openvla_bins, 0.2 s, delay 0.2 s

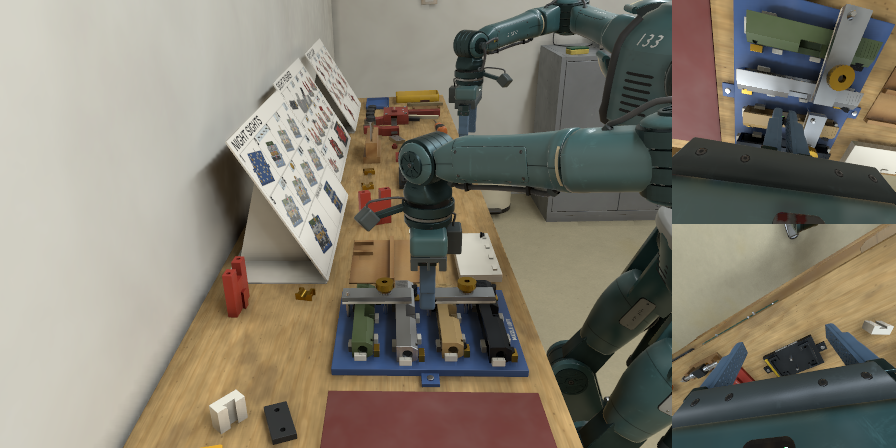R 317 -217 1396, 6 91 41, -35 40 -84, 110. L 131 106 830, 6 91 41, 12 -41 90, 7. Base. Camera 510, -6 -91 -41

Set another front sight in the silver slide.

128 128 128 128 128 128 255 129 121 144 131 170 146 14 128 128 128
